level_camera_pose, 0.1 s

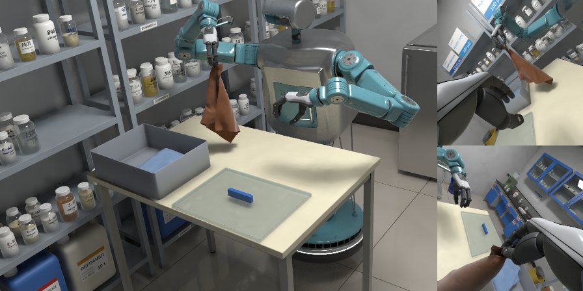R -84 572 1878, -1 98 -18, -8 -18 -98, 0, tips 19 46 122, 24 54 125, 5 48 122. L 153 732 1660, -44 87 22, 78 50 -38, 39, tips 15 -20 125, 22 -74 126, 4 -74 126. Base. Camera 953, -5 44 90, 99 12 0
R479643719499598482492482402000t500500500i500500500m500500500 L538683665456587522578550462039t500500500i500500500m500500500 B500500500

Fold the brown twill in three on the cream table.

Rt499521490i495480491m500497498 L538683665456587522578550462040
